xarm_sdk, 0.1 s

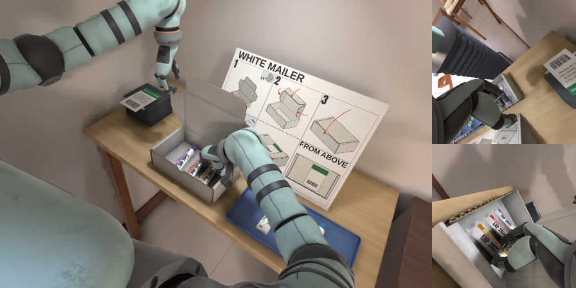R 504 -31 800, 23 -5 -97, 21 98 0, 20, tips 12 23 104, 18 56 105, 3 56 104. L 584 135 987, 49 -11 -87, 87 6 48, 26, tips 13 -20 104, 18 -59 105, 4 -58 105. Base. Camera 38 -202 1384, 67 24 -70, 40 -91 7
right.set_servo_cartesian([503.9, -30.6, 799.9, 179.8, 13.8, 168.0])
right.set_gripper_position(213)
right.move_thumb(12.3, 22.9, 104.2)
right.move_index(18.1, 55.6, 105.2)
right.move_middle(3.1, 55.8, 104.3)
left.set_servo_cartesian([584.1, 135.0, 987.1, 150.8, 7.2, 89.9])
left.set_gripper_position(272)
left.move_thumb(12.8, -20.0, 104.3)
left.move_index(17.6, -58.6, 105.2)
left.move_middle(3.5, -58.2, 104.8)
base.move(0.0, 0.0, 0.0)

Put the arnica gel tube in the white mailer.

right.set_servo_cartesian([503.8, -30.9, 799.3, 179.8, 13.8, 168.0])
right.set_gripper_position(234)
right.move_thumb(12.4, 22.5, 103.9)
right.move_index(18.0, 56.4, 105.1)
right.move_middle(3.1, 57.8, 104.3)
left.set_servo_cartesian([583.9, 134.9, 987.1, 150.7, 7.3, 90.0])
left.set_gripper_position(280)
left.move_thumb(12.9, -19.6, 104.3)
left.move_index(17.6, -59.2, 105.2)
